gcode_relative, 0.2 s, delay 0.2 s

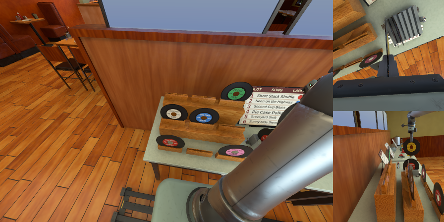R 405 -355 383, 0 0 -100, -35 -94 0, 1. Base. Camera 11 162 727, 66 10 -74, 15 -99 0

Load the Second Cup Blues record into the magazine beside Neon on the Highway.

G91 G1 X0.6 Y-27.1 Z-17.0 A0.0 B0.1 C5.6 S0.3
